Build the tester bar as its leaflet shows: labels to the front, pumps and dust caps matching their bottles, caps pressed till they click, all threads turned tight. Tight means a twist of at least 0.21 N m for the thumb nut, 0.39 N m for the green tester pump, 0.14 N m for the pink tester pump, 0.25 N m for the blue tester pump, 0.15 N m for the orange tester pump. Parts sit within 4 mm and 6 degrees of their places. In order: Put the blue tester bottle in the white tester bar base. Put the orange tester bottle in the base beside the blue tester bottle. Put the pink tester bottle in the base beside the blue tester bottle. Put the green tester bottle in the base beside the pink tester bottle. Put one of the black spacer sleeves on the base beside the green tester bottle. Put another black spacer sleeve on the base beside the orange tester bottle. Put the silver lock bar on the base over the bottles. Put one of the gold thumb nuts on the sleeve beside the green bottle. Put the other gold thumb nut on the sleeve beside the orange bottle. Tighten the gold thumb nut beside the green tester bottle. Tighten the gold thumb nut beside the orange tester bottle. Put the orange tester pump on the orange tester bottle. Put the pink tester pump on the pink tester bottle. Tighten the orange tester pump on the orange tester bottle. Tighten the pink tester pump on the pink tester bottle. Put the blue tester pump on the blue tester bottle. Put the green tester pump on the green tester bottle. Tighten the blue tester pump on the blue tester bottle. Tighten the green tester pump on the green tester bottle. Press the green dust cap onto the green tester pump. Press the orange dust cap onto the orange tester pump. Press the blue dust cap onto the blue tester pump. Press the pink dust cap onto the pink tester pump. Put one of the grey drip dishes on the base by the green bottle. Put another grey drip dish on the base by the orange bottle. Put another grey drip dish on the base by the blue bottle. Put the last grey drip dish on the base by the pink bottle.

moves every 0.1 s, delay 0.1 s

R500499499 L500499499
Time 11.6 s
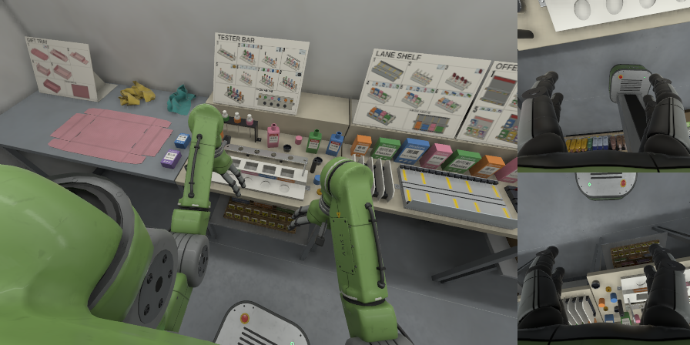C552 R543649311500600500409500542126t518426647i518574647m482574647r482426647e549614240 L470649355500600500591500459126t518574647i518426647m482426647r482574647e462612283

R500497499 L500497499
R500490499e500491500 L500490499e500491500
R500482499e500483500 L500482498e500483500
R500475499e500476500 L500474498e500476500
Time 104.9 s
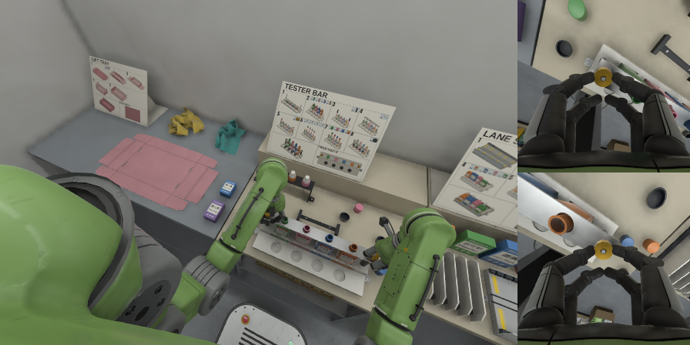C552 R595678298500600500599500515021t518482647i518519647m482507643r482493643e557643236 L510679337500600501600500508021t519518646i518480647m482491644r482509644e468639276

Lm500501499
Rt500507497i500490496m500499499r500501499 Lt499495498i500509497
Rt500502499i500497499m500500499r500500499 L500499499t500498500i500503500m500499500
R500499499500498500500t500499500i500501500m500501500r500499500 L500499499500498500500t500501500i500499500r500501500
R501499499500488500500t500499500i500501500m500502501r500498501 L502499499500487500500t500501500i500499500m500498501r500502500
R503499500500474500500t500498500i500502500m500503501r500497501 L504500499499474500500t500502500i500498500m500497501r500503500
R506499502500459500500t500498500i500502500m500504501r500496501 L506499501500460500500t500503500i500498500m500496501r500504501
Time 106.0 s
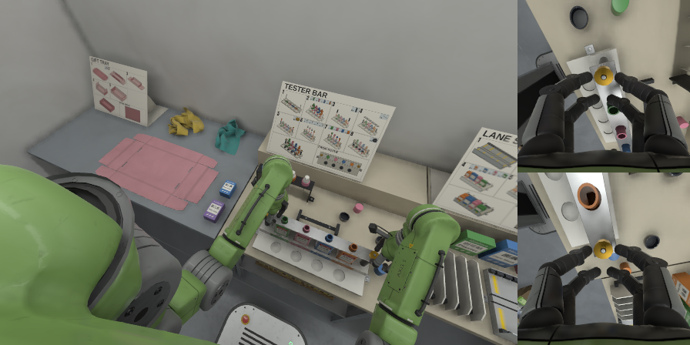C552 R598678301500600500553500585032t518476647i518524647m482512644r482487644e559640238 L514678339500600500560500580031t519523647i518476647m482486644r482513644e470635278

R501498508501442500500m500508502r500492502 L501498508500442500500i500502499m500493502r500507502
R499498508501442500500m500506502 L500498508500443500500r500505501
R497499508500442500500i500499499r500497501 L498499508500442500500m500497501
R495499507500443500500r500498501 L496499508501443500500r500502501e501495504
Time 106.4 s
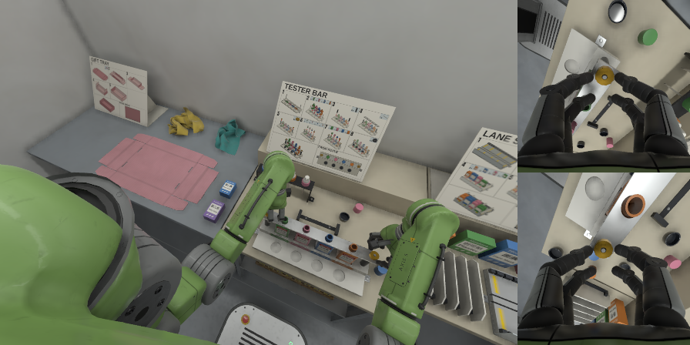C552 R598678304500600500472500596031t518477647i518524647m482521646r482479646e560637240 L514678343500600500481500598029t519523647i518477646m482479646r482521646e471631281

R494499507501442500500e500495502 L495499507501443500500e500496503
R493499505501442500500m500501500 L494499506500443499500
R491500503500442500500 L492500504500443499500
R491499501500442499500 L490499502500443500500
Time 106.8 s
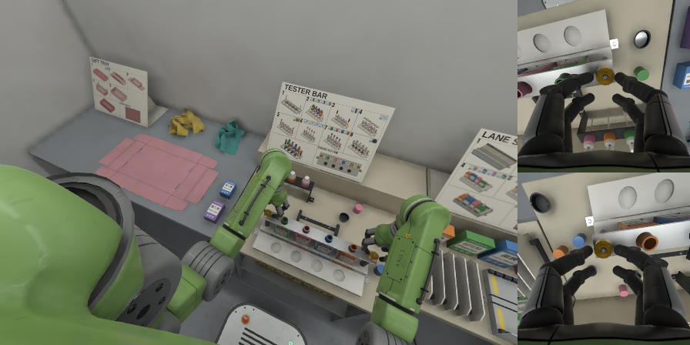C552 R596679307500600500410500544030t518477647i518523646m482522647r482478647e560636242 L512679346500600500415500552029t519523647i518478646m482478647r482522647e471629282

R490499500501443500500 L490499500500443500500
R490499498501443500500 L490499499500443500500t499500500
R491499496500443500500 L491500497500443500500
R492500494500442500500 L492500495500443500500
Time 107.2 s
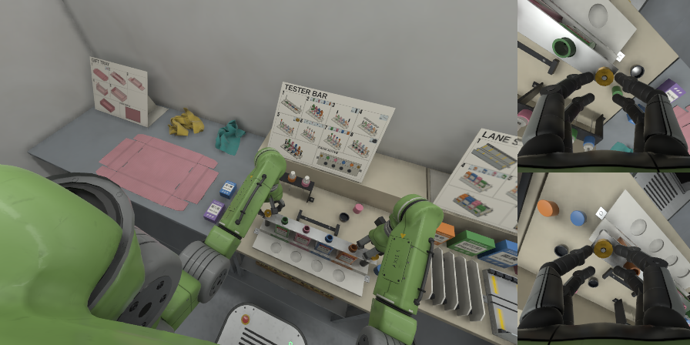C552 R592678307500600500407500463030t518477647i518523646m482523647r482478647e558633240 L509679346500600500404500473029t519523647i518478646m482478647r482522647e470626281

R493500493500442500500 L493499494500443500500
R494499492501442500500e497497495 L494499492500443500500e496495493
R496499491501442500500 L495499491500442500500
R498500490500442500500 L497500490500443500500
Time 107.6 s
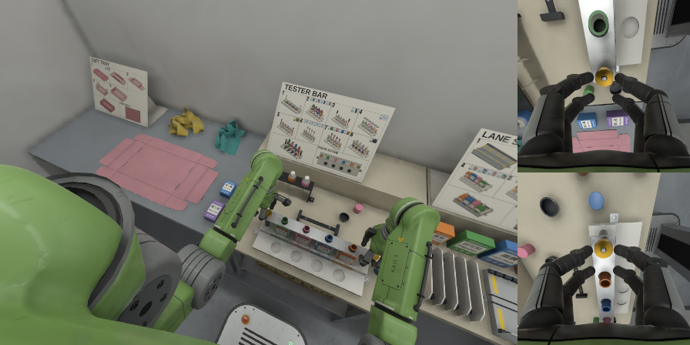C552 R589678305500600500465500406030t518477647i518523646m482523647r482478647e556631237 L506678344500600500455500411029t518523647i518478646m482478647r482522647e468622278

R500501489500442500500 L499501490500443500500
R502501490500443500500e498497495 L501501491500443500500e497497494
R503501491500442500500e499501497 L502501491500443499500e498501495
R505501492501442500500 L504501492500443500500e499504496
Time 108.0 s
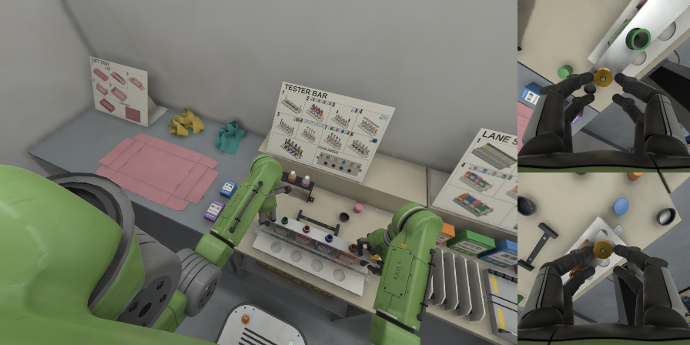C552 R590678301500600500546500411030t518477647i518523646m482523647r482478647e555628234 L506679340500600500536500407029t518523647i518478646m482478647r482522647e466619275

R507501493501444500500e499498496 L506500493500445500500e500500498
R506500495500453500500e500501499 L506500494500453500500e500497499
R505500497500464499500 L504501496500464500500e500499499
R503500498500480500500e500500500 L502500498500480500500e500501500
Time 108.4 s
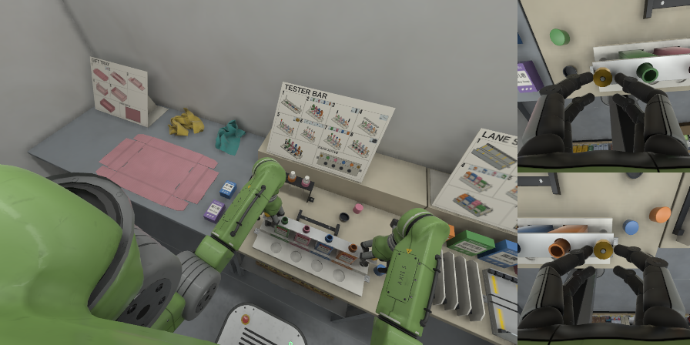C552 R592679299500600500594500465030t518477647i518523646m482523647r482478647e555629232 L508679338500600500589500454029t518523647i518477646m482478647r482522647e466620273

R500500499
R499499500500499500500
L499500499500500500500
Rt500504500i500498500m500497500r500503500 Lt500497500i500502500m500503500r500497500
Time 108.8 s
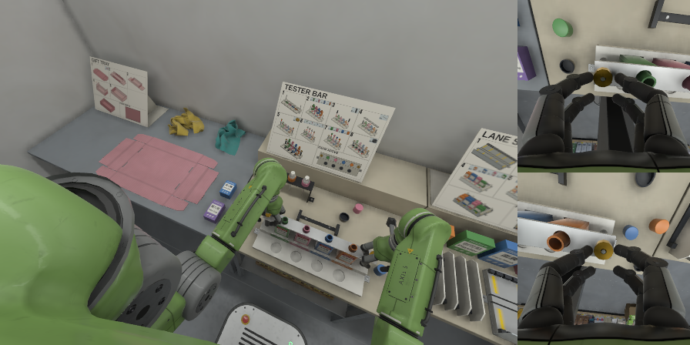C552 R593679299500600500597500477030t518477647i518523646m482523647r482478647e555629232 L508679338500600500593500464029t518523647i518477646m482478647r482522647e466620273

R500499499500502500500t500506500i500496500m500495500r500505500 L499500499500502500500t500494500i500504500m500505500r500494500
R499499499500505500500r500505500 L499499499500505500500i500504500m500505500
R498500500500514500500t500502499i500499500m500499500r500501500 L498499500500513500500t500498499i500504499m500504499r500496499
R496500500500524499500t500511495i500487495m500488495r500513495 L496500501500524500500t500489495i500517493m500516493r500485493
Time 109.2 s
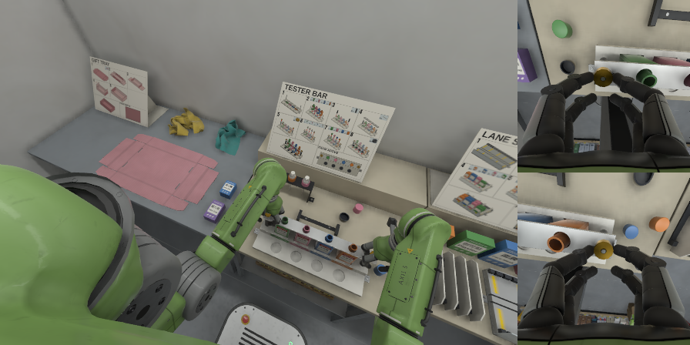C552 R592679299500600500596500472025t518480648i518521647m482518647r482482647e555629233 L508679338500600500591500460024t518519647i518478647m482482647r482517647e466620273

R494500502500539499500t500520491i500475489m500476489r500524488 L495500503500539499500t500481491i500528487m500526487r500475487
R494499504500551500500t500523490i500470486m500472486r500528486 L494499505500550499500
R494499506500557500500t501520491i500474488m500484492r500515492 L495499506501555500500t500481492i500528488m500515493r500485493
R496499507500558500500t501520491i500474488m500486493r500514493 L496499507501557500500i500527489m500513494r500486494
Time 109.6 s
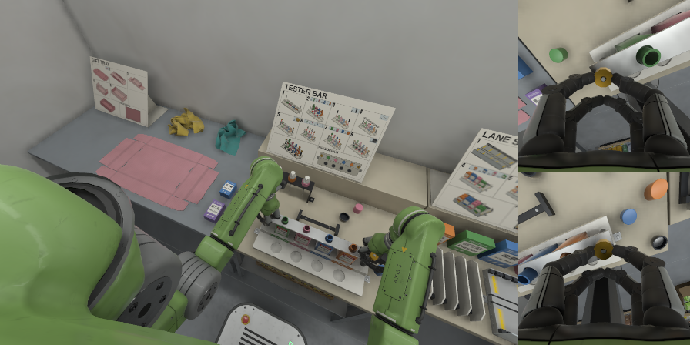C552 R590680300500600500563500423020t518482646i518518645m482506641r482495641e555631233 L506680339500600500554499416020t518517646i518481645m482495641r482506641e466622274

R498499508501558500500t501519492i500476489m500488494r500512494e502503505 L498498508501558500500t500482493i500525490r500487495e504511508
R499499508501558500500t500518492i500477490m500489495r500511495 L500499509500558500500t500483493i500524490m500511495r500488495
R501499508500558500500t500517493i500478491m500490496r500510496 L502499508500558500500t500485494i500522491m500509496r500491496
R503499508500558500500i500479491m500491496r500509496 L504499507501557500500t500487495i500519493m500507497r500494497
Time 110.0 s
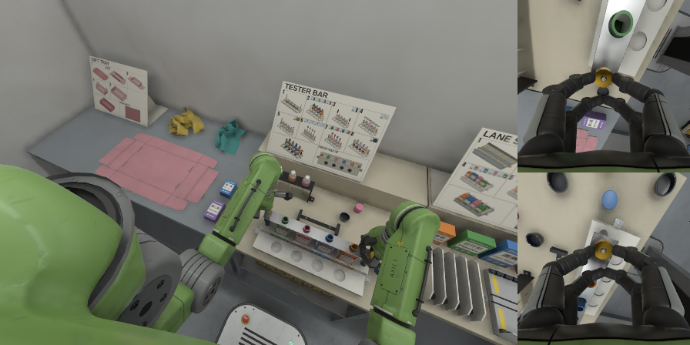C552 R589679304500600500485500401020t518482646i518518645m482506642r482495641e556632235 L506679343500600500474500404020t518517646i518481646m482494642r482505642e467625276

R505499507500558500500t500516494 L506499506501557500500t500489496i500516494m500505498r500496498
R506499505500559500500i500480492m500492496r500508496 L508499505500557500500t500490496i500514495m500503499r500497499
R508499504500559500500t501515495i500482493m500493497r500507497 L509499504500558500500t500490497i500513496m500502499r500498499
R508499502500558500500t501514494i500483493m500494497r500506497 L509499502501557500500t500491497i500511497m500501500r500499500
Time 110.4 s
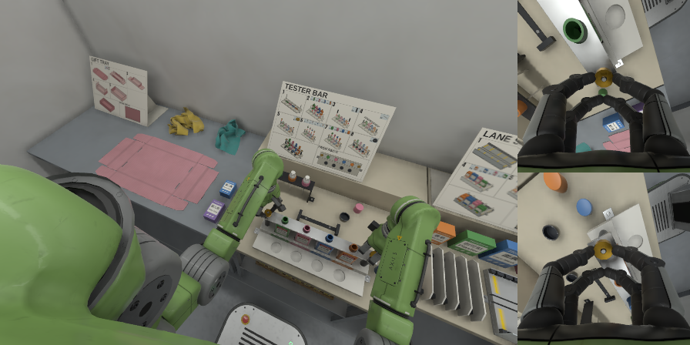C552 R591679307500600500417500445021t518482646i518518646m482506642r482495642e558635239 L508679346500600500411500454021t518519646i518482646m482494643r482506643e469628280

R509499500500558500500t501513495i500484494m500495498r500505498 L510499499501558500500
R509499498500558500500t500512495i500486494m500497498r500503498 L510499497500557500500i500510497m500501500r500499500
R508499496500558500500t500511496i500486495m500498499r500502499 L509499496500557500500t500491497i500509497m500500499r500500499
R508499495500558500500i500487495r500501499 L508500494500557500500t500492497i500508497m500499500r500501500
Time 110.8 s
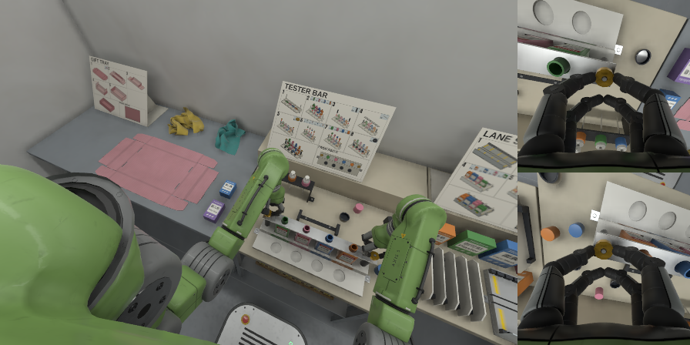C552 R595679307500600500403500525021t518482646i518519646m482507642r482494642e559638241 L511679346500600500406500534021t518519647i518482646m482493643r482507643e471630281

R506499493500558500500i500486495r500502499 L507500492500558500500i500507497m500498500r500502500
R505499492500558500500m500497499r500503499 L506500491500558500500i500508497m500499500r500501500
R504499491500558501500 L504499490500557499500t500489496i500510496m500503499r500497499
R502499490500558501500 L502499490500557499500t500487495i500514495m500507497r500493497
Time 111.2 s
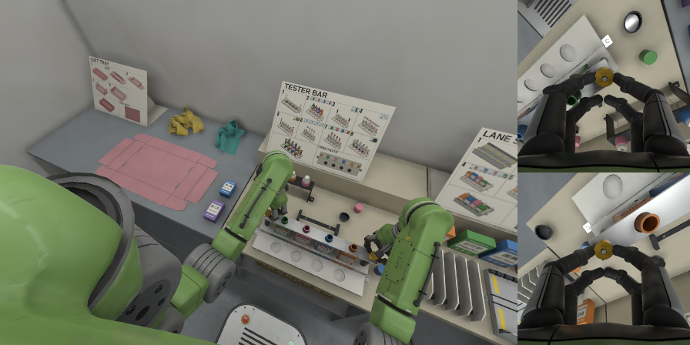C552 R598679305501600500454500589021t518482647i518519646m482507642r482494642e560640242 L514679343500600500462500593021t518519647i518482646m482492643r482508643e471633281

R500499490500558500500 L500500490500557500500t500485495i500516494m500508497r500492497
R498499490500558500500e497500494 L499500489500557500500t500486495e499512497
R496499491500557500500e496496493 L497499490500557500500t500488496i500515495m500505498r500495498e498512497
R495499492500558500500e496497493 L495499491500557500500t500489496i500513496m500503499r500497499e497510496
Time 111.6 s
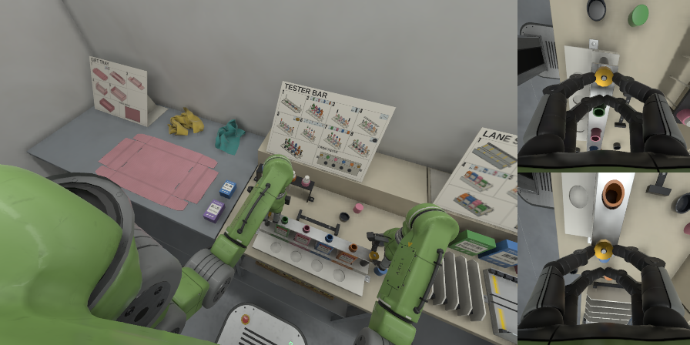C552 R598679301500600500535500594021t518482647i518519646m482507642r482494642e559642239 L514679340500600500543500591020t519518647i518482646m482494642r482506642e471636279

R493499493500558500500 L493500492500557500500t499491497i501512496m500501500r500499500
R492499494500556500500 L492500494500555500500t499492497i501510496m500499500r500501500
R493499496500547500500 L493500496500547500500t499493498i501509498m500498501r500502501
R495499498501536500500 L494500497500536500500t500494498i501508498m500497501r500503501
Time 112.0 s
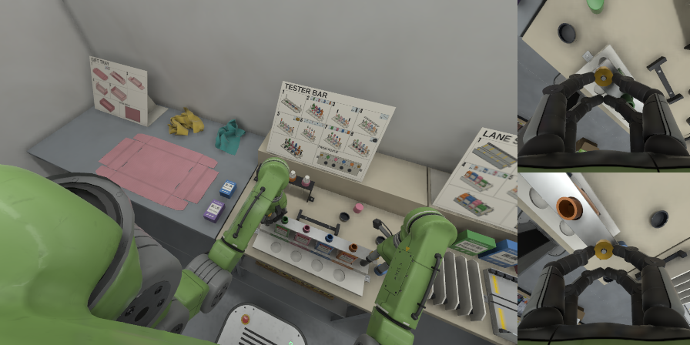C552 R595679299500600500592500539021t518482646i518519646m482507642r482494642e558642237 L511679338500600500594500533021t518518647i518481646m482493643r482507643e469640278

R497499499501520500500t501510496i499487495m500498499r500502499 L496500498500520500500i501508498
R499499499500507500500 Lt500495498i501508497
Li501507497r500502500
R500499499500500500500 Li501508497r500501500
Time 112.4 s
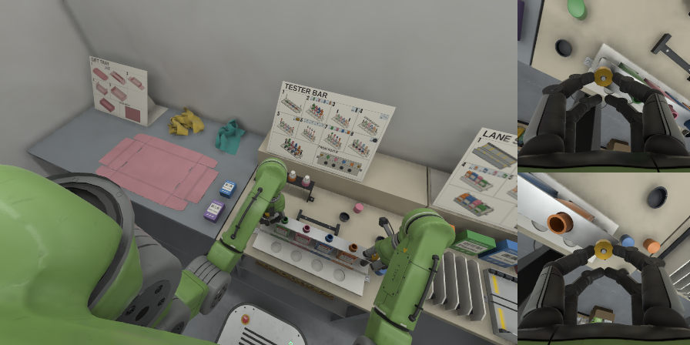C552 R594679298500600500599500515021t518482647i518519646m482507642r482494642e557644236 L510679337501600500600499508022t519518647i518480646m482490644r482509644e469641277

Rt500508497i499490497 L500499499500500500500t500495498i501507498m500501500r500499500
Rt500503499i500497499m500499500r500501500 Lt500498500i500502500m500501500r500499500
R500498500500498500500t500499500i500501500m500501500r500499500 L500498499500498500500t500501500i500499500m500499500r500499500
R502498500500487500500t500499500i500501500m500502500r500498500 L502499499500487500500t500502500i500499500m500498500r500502500
R504499501500474500500t500498500i500502500m500502500r500498500 L504499500500474500500t500502500i500498500m500497500r500503500
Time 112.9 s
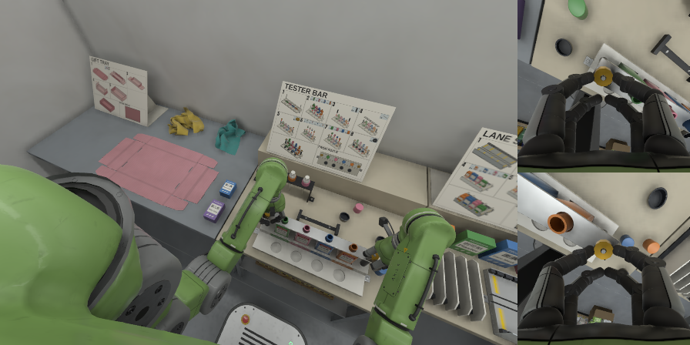C552 R595679298500600500598500518024t518480647i518520646m482508643r482493643e557643236 L510679337500600500599500512024t519519647i518479647m482490644r482509644e469641277

R505499502500459500500t500498500i500502500m500503500r500497500 L505499502500460500500t500503500i500498500m500497500r500504500
R506499503500448500500t500498499i500503499m500503500r500497500e503491503 L506499503500449500500i500497500m500496500r500504500
R506498505501443500500 L506498505500444500500e505494506
R505498507501443500500i500501500m500507502r500492502 L505497506500443500500i500500499m500494502r500506502
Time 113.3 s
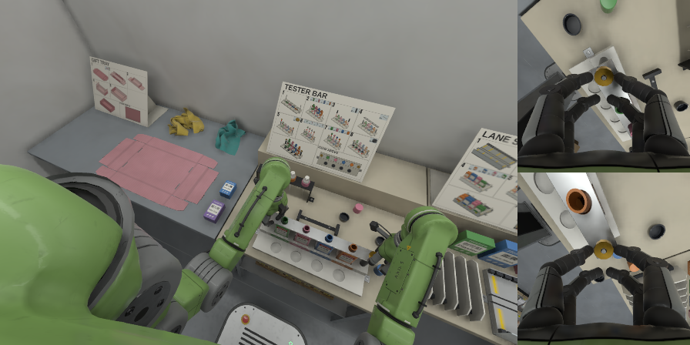C552 R597680300500600500569500572029t518478646i518523646m482511643r482490642e558643238 L513680338500600500575500567030t519522647i518476647m482487644r482514644e469640278

R503499508500442500500i500499501m500509503r500490503 L504499507500442500500i500502500m500493502r500507502
R501497509500442500500m500509503r500490503 L502498508500442500500m500493502
R498498508500442500500m500506502 L499498509500443500500r500504501
R497499507501442500500r500496501 L497499508500443500500r500503501
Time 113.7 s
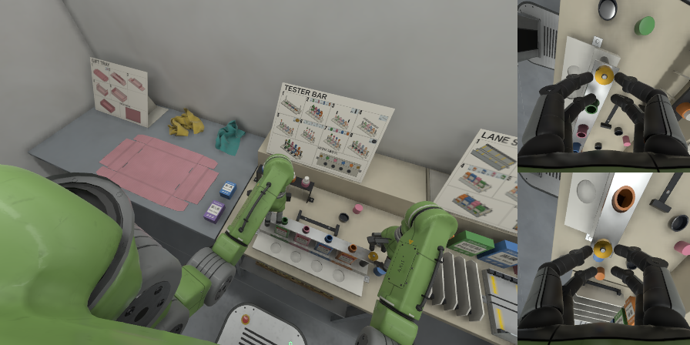C552 R598680303500600500493500600030t518477646i518522646m482520645r482481645e560639240 L514680342500600500501500600029t519522647i518477647m482480646r482520646e471637281

R495499506501442500500t500501501m500502501r500498501 L496500507500443500500
R494499506500442499500 L495499506500443500500
R492499505500442499500 L493499505500443500500
R491499504500443500500e499498501 L491499504501443500500e498496500
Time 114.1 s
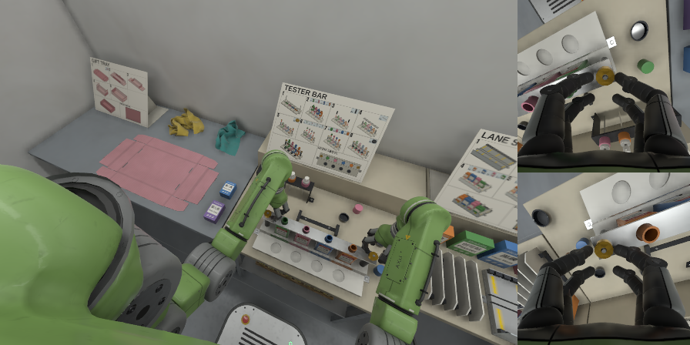C552 R596680306500600500421501561029t518478647i518522646m482522647r482478646e560637241 L513680345500600499427500569029t519523647i518478647m482478646r482522647e472633282

R491499502500442500500e500501501 L491499503501442500500e497497499
R491500500500442500500 L491499501500442500500
R491499498500442500500 L491499499500443499500
R491499496500443500500 L491500496500444500500
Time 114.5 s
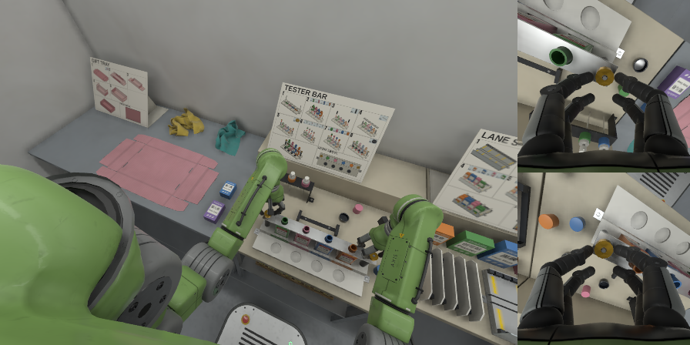C552 R593680307500600500402500483028t518478647i518522646m482522647r482478646e559636241 L509679346500600500400500492029t519523647i518478647m482478646r482522647e470631282

R491499494501442500500 L491500495500443500500
R492500492500442500500 L492499494500442500500
R494500492500442500500 L494499492500443500500
R497499491500442500500 L496499491500443500500
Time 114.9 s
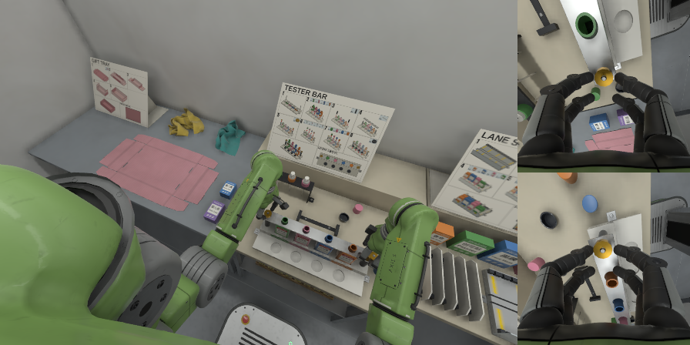C552 R590679305500600500447500415028t518478647i518522646m482522647r482478646e557634238 L506679345500600500438500421029t519523647i518478647m482478646r482522647e468628279

R499500490500443500500e498497495 L497500491500443500500e496496492
R500500490500442500500 L498501491500443500500
R502501491500442500500 L501501490500443499500
R503501491500442500500 L503500491500442499500
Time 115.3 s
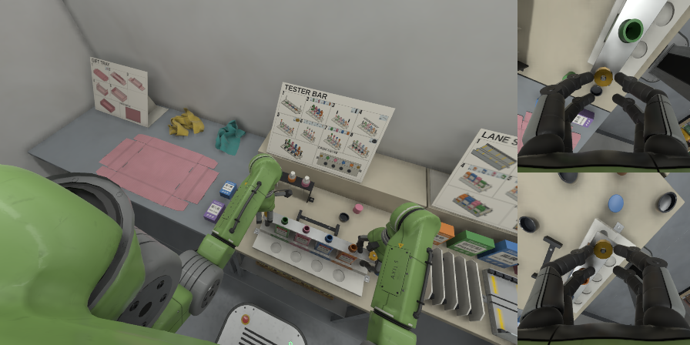C552 R589679302500600500528500404028t518478647i518522646m482522647r482478646e555632235 L505679341500600500516500401029t519523647i518478647m482478646r482522647e466625275

R505501492500442500500 L504501491500443500500
R506500493500444500500 L505501492500445500500
R506500495500453500500 L505501494500453500500
R505501496500464500500 L505500497500464500500
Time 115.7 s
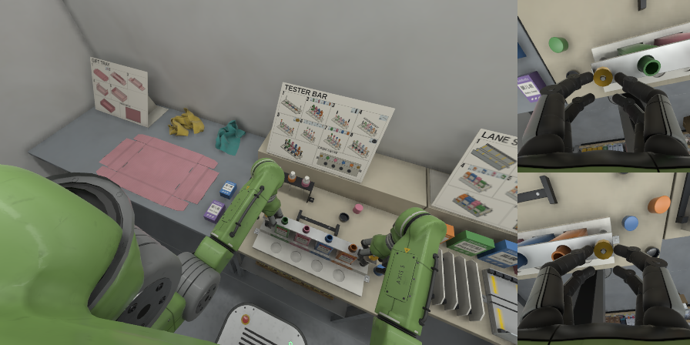C552 R592680299500600500589500454028t518478647i518522646m482522647r482478646e555628232 L507680338500600500582500443029t519523647i518477647m482478646r482522647e465621273

R503500498500480500500 L503500498500480500500
R500500499500493500500
hold
hold
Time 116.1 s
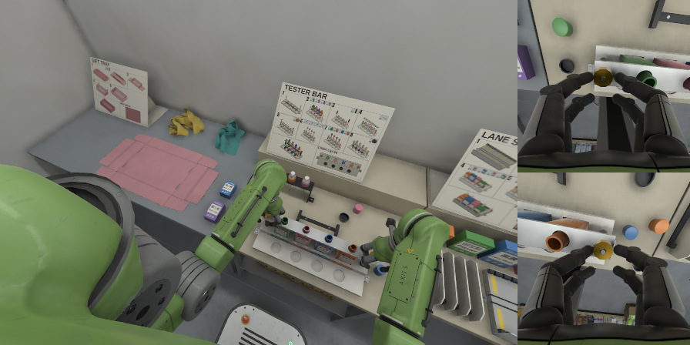C552 R593680298500600500597500477028t518478647i518522646m482522647r482478646e555627232 L508680338500600500594500465029t519523647i518477647m482478646r482522647e466619273

R499499499500502500500t500504500i500498500m500497500r500502500 L499499499500502500500t500496500m500502501r500497500
R499499499500505500500t500506500i500495500m500495500r500504500 L499499499500505500500t500494500m500504501r500495500
R498499500501514500500m500495500r500504500 L498499500500513500500m500505500r500495500
R496499501501524500500t500502499i500499500m500499500r500502500 L496500502500524500500t500495498i500508498m500507498r500494498
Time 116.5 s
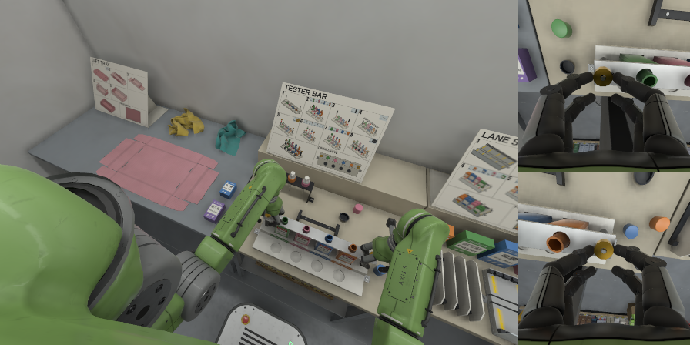C552 R592680299500600500596500472025t518480647i518521647m482519647r482480646e555627232 L508680338500600500592500460026t519519647i518477647m482480647r482519647e466619273

R494500503500539500500t500511495i500487495m500488495r500512496 L494500504500538500500t500487494i500523492m500519492r500482492
R494500504500551500500t500519491i500475489m500477489r500522490 L494500505500550500500t500479489i500532485m500527485r500473485
R494499506500557500500t500521490i500472487m500475488r500524488 L494499506500556500500t499482491i500527488m500520489r500480490
R495499507500558500500t501521491m500484492r500516492 L496499508500558500500t499482493i500526489m500512495r500488495
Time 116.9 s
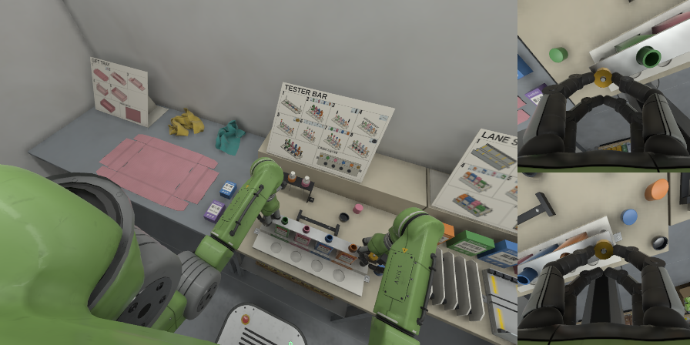C552 R590680300500600500564500423022t518482646i518519646m482505641r482493642e555630232 L506680339500600500554500416020t519517646i518481646m482495641r482506641e466621274

R497499508500558500500t501519492i500474489m500489495r500511495e502503504 L498499508500558500500t499483493i500525490m500510496r500489496e503511507
R499499508500558500500t500518493i500476490m500491496r500510496 L500499508501557500500i500524490
R501499508500559500500i500477491m500492497r500509497 L502499508501557499500t500484494i500522492m500509496r500491497
R503499508500558500500t500517494i500478491m500493497r500508497 L503499508500557500500t500486495i500520493m500507497r500493497
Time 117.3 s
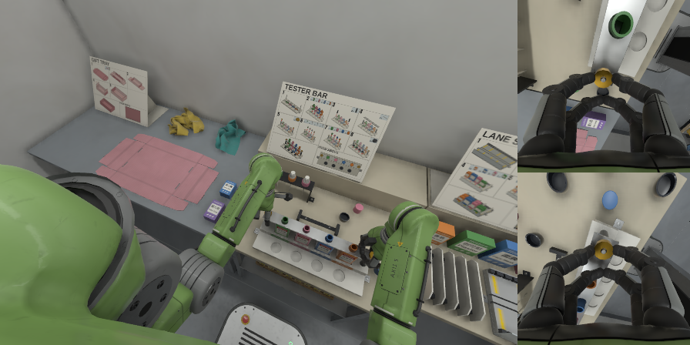C552 R589680304500600500485500401021t518482646i518519646m482505641r482494642e556631235 L506680343500600500474500403020t518517646i518481646m482494642r482505642e467624276

R504499507500558500500t500516494i500480492m500494497r500506497 L505499507500558500500t500487495i500517494m500505498r500495498
R506499505500558500500t500514495i500482493m500496498r500504498 L507499505500558500500t500488496i500515495m500503499r500497499
R507499504500558500500t500512496i500484495m500498500r500502500 L508499504501557500500t500490497i500512496m500501500r500500501
R508499502500558500500t500511496i500487495m500500501r500501500 L509499502501557500500t500491497i500510497m500499500r500502501
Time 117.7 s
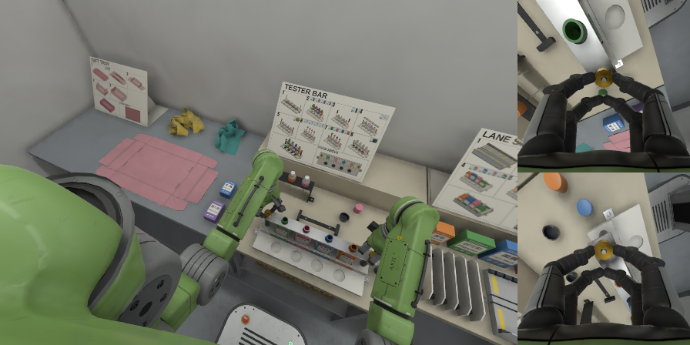C552 R591680307500600500417500444021t518482647i518519646m482505642r482493642e557634239 L508680346500600500411500454021t518518647i518481646m482493643r482506643e469627279

R508499501500559500500t501510497i500488496m500501501r500499500 L510500500500558500500t500492498i499507498m500498501r500503501
R509500499500558500500t501509497i500490497m500502501r500498501 L510500498500557500500t500494498i499505498m500496501r500504501
R508499497500558500500t500508497i500491497m500504501r500496501 L509500496500557499500t500494498i499504499m500495502r500504501
R508499495500558500500t500507498i500492498r500496502 L508500494500557499500t500494498i499504499r500504501
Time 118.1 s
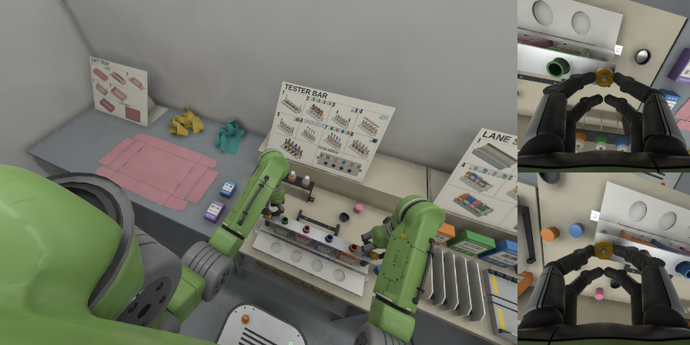C552 R595680307500600500403500525022t519482647i518520647m482507643r482491643e559637241 L511680346500600500406500534022t519519647i518481646m482491644r482509644e471629282

R507500493500558500500t500506498i500493498m500504501r500496501 L507500493500557500500i499505499m500498501r500502501
R505500492500558500500t500507497i500492497m500502500r500498500 L506500491501557500500t500490497i499508498m500503499r500498500
R504500491500558500500t500508497i500491497m500499500r500500499 L505500490500557499500i499509497m500504498r500496498
R502499491500558500500t500509497i500488496m500497499r500503499 L503500489500557499500t500491497i499509497
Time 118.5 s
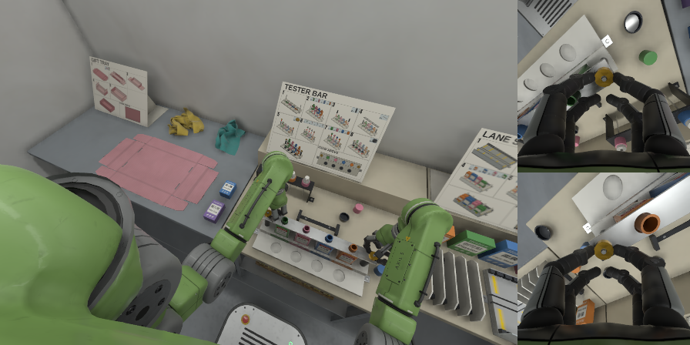C552 R598680305500600500454500589023t518481647i518520647m482511644r482488644e560639241 L514680344500600500462500592021t519519647i518481647m482489644r482511645e471632281

R500499490500558500500t501513495i500484494m500492497r500508497 L501500489500557500500t500492497i499508497m500501499r500499499
R499499490501558500500t501515494i500480492m500490495r500511495 L499500489500558500500t499493498i499507498m500499501r500502501
R497499491501558500500i500481493m500493497r500508497 L497500490500558500500i499506498m500498501
R495499492500558500500t500513496i500483494m500497499r500503499 L495500491500557500500i499507498r500501501
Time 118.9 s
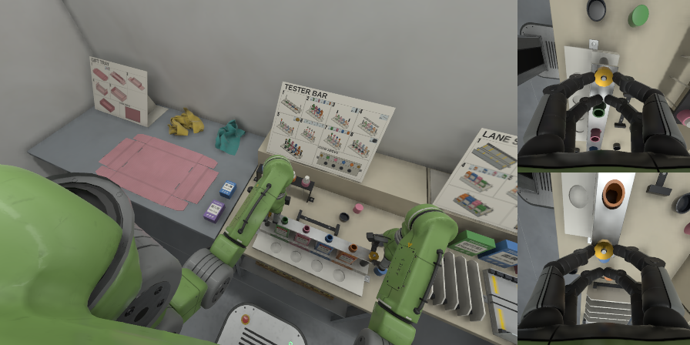C552 R598680301501600500535499594022t519482647i518520646m482506642r482493642e559642239 L514680340500600500542500591021t519518647i518481647m482491644r482509644e470635279

R493499493500558501500t500512496i500484495m500498500r500502500 L493500492500557500500i499507498
R493499494500556500500t500511496i500485495m500499500r500501500 L492500493500555500500t500494498i499506498m500498501r500501501
R493499496500548500500t500510496i500487495m500501500r500499500 L493500495500547500500t500495498i499506498m500498501r500502501
R494500498500536500500t500508497i500490497m500503501r500497501 L494500497500536500500i499505499m500497501r500503501
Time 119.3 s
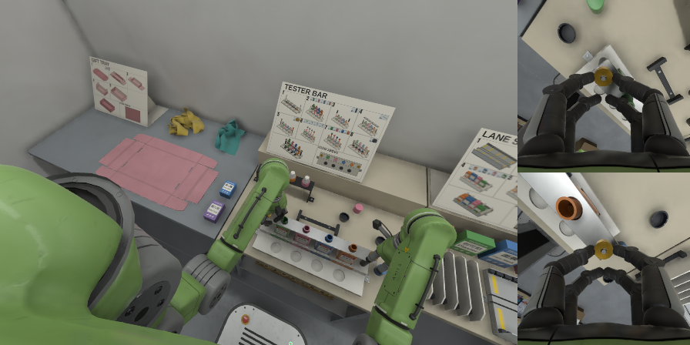C552 R595680299500600500592500539022t519482647i518520646m482506643r482493643e558644237 L511680337500600500594500533022t519518647i518480647m482489644r482511645e469638277

R497500499500520500500t500507497i500492497m500504501r500496501e500501500 L496500498500520500500t500496499i499504499r500503501e500509502
R499499499t500505498i500494498m500506502r500494502 Li499505499
Rt500507498i500492498m500502501r500498501 L500500499500501500500t500494498i499507498m500501499r500499499
Rt500511497i500487496m500497499r500503499 Li499508498r500498499
